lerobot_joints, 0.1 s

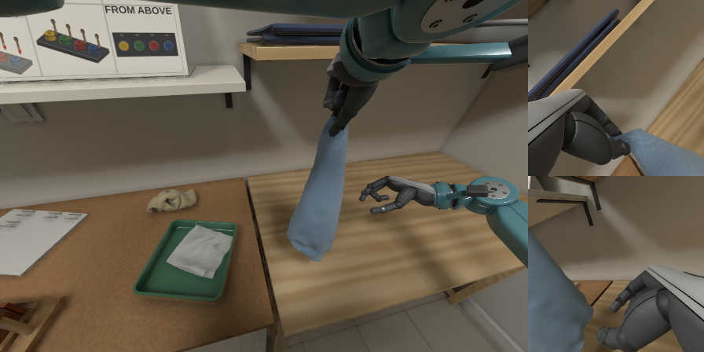R joints -3 57 26 101 118 -66 3, 440 -364 201, -4 85 -53, 99 10 9, 15, tips 15 26 124, 16 67 125, 6 43 74. L joints 147 -15 -92 77 85 -78 84, 440 -197 432, 25 -6 -97, -94 23 -26, 0, tips 15 -39 125, 17 -51 126, 6 -45 62. Torso joints 245. Base. Head -12 38. Camera 178 -18 551, 77 -16 -62, -21 -98 0
{"right_j1.pos": -2.9, "right_j2.pos": 57.4, "right_j3.pos": 25.8, "right_j4.pos": 100.6, "right_j5.pos": 117.9, "right_j6.pos": -66.1, "right_j7.pos": 2.8, "right_grip.pos": 15, "right_thumb_x.pos": 15.1, "right_thumb_y.pos": 25.8, "right_thumb_z.pos": 124.1, "right_index_x.pos": 15.6, "right_index_y.pos": 67.3, "right_index_z.pos": 125.0, "right_middle_x.pos": 6.3, "right_middle_y.pos": 43.5, "right_middle_z.pos": 74.2, "left_j1.pos": 146.9, "left_j2.pos": -15.4, "left_j3.pos": -91.7, "left_j4.pos": 77.3, "left_j5.pos": 85.1, "left_j6.pos": -77.9, "left_j7.pos": 84.1, "left_grip.pos": 0, "left_thumb_x.pos": 15.1, "left_thumb_y.pos": -39.4, "left_thumb_z.pos": 124.5, "left_index_x.pos": 16.6, "left_index_y.pos": -51.5, "left_index_z.pos": 125.6, "left_middle_x.pos": 6.2, "left_middle_y.pos": -45.1, "left_middle_z.pos": 62.5, "t1.pos": 244.7, "forward.pos": 0.0, "left.pos": 0.0, "turn_left.pos": 0.0, "pan.pos": -12.0, "tilt.pos": 38.1}

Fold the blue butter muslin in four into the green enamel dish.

{"right_j1.pos": -4.4, "right_j2.pos": 53.9, "right_j3.pos": 26.4, "right_j4.pos": 99.9, "right_j5.pos": 119.0, "right_j6.pos": -64.9, "right_j7.pos": 4.0, "right_grip.pos": 15, "right_thumb_x.pos": 15.3, "right_thumb_y.pos": 25.4, "right_thumb_z.pos": 124.2, "right_index_x.pos": 15.5, "right_index_y.pos": 67.7, "right_index_z.pos": 125.0, "right_middle_x.pos": 6.3, "right_middle_y.pos": 43.4, "right_middle_z.pos": 74.3, "left_j1.pos": 146.9, "left_j2.pos": -15.4, "left_j3.pos": -91.7, "left_j4.pos": 77.3, "left_j5.pos": 85.1, "left_j6.pos": -77.9, "left_j7.pos": 84.1, "left_grip.pos": 0, "left_thumb_x.pos": 19.1, "left_thumb_y.pos": -70.1, "left_thumb_z.pos": 109.5, "left_index_x.pos": 23.4, "left_index_y.pos": -20.7, "left_index_z.pos": 108.9, "left_middle_x.pos": 6.2, "left_middle_y.pos": -44.8, "left_middle_z.pos": 63.1, "t1.pos": 244.7, "forward.pos": 0.0, "left.pos": -0.2, "turn_left.pos": 0.0, "pan.pos": -12.1, "tilt.pos": 38.1}
